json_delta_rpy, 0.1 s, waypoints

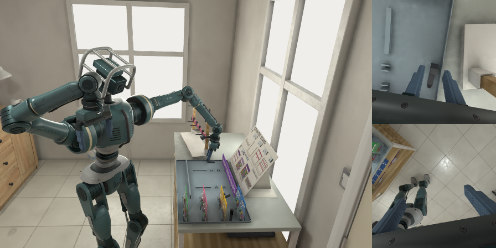R 333 -338 509, 1 0 -100, 0 -100 0, 110. L 372 526 54, -19 -11 -98, -51 86 0, 34. Base. Camera 1034 -897 933, -47 79 -38, 85 52 3

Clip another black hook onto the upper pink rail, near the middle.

{"right": {"position": {"x": 0.3, "y": 0.1, "z": -0.1}, "rotation": {"roll": 0.2, "pitch": 0.4, "yaw": 0.0}}, "left": {"position": {"x": -1.7, "y": -1.0, "z": -11.1}, "rotation": {"roll": -0.3, "pitch": -0.1, "yaw": -0.7}}}
